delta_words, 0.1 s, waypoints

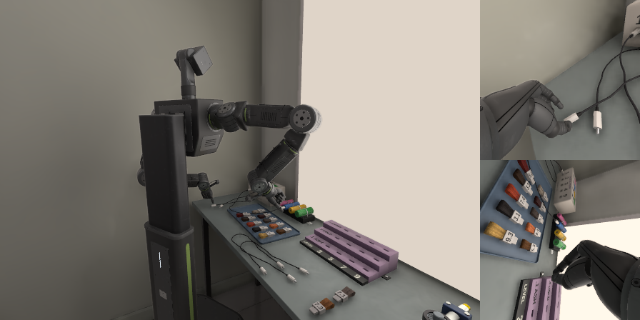R 171 413 986, 56 82 -12, 21 -1 98, 0, tips 12 33 104, 15 42 105, 6 37 58, -8 34 51, -18 34 46. L -181 533 1423, 30 95 9, 28 0 -96, 15, tips 13 -20 104, 13 -58 105, 5 -37 63, -8 -34 55, -18 -33 50. Base. Camera 574, 0 19 98, 100 2 0

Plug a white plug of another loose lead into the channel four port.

R right 0t501505499i500497499m500500500r500499501l500500500 L right 9 down 14 away 3 ccw 1 close 1t500500500i500500500m500500500r500500500l500500499 B500500500
